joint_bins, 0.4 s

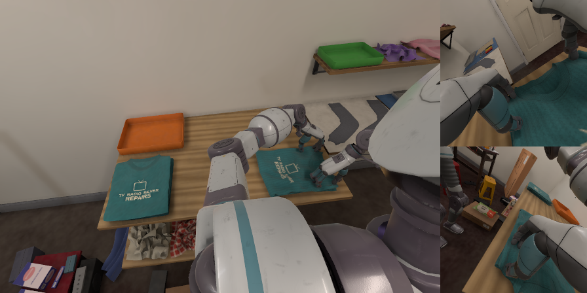R joints 70 64 -81 106 101 -49 -63, 534 -244 812, 1 -1 -100, -1 100 -1, 50, tips 21 23 153, 30 94 154, 6 93 154. L joints 79 1 -78 54 87 -55 -49, 746 -243 810, 1 2 -100, 0 100 2, 50, tips 21 -23 153, 30 -93 155, 6 -93 154. Torso joints 519. Base. Camera -22 224 1660, 71 -2 -71, -9 -99 -6

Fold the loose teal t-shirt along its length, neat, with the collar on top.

127 127 128 127 128 128 127 107 128 128 128 128 127 128 128 128 128 127 127 128 125 128 129 126 107 128 128 128 128 128 128 128 127 128 128 128 128 128
